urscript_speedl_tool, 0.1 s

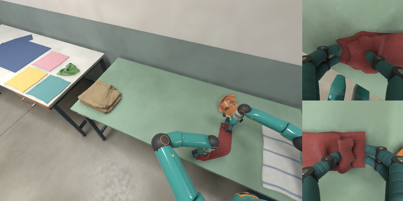R 570 962 459, -1 100 1, 38 0 93, 43, tips 0 -31 145, 12 29 146, -12 29 146. L 319 963 255, 0 100 0, 98 0 22, 46, tips 0 32 145, 12 -31 146, -12 -31 146. Base. Camera 1786, -1 81 59, 100 1 0

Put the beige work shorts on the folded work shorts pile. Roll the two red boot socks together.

speedl(in_tool([0.006, 0.019, 0.001, 0.00, 0.00, 0.00]), a=5) # right
rq_move(168) # right
set_thumb([0.000, 0.010, -0.003]) # right
set_index([0.000, 0.000, 0.000]) # right
set_middle([0.000, 0.000, 0.000]) # right
speedl(in_tool([-0.003, -0.013, 0.000, 0.00, 0.00, 0.00]), a=5) # left
rq_move(161) # left
set_thumb([0.000, 0.000, 0.000]) # left
set_index([0.000, 0.000, 0.000]) # left
set_middle([0.000, 0.000, 0.000]) # left
set_base([0.000, 0.000, 0.00])
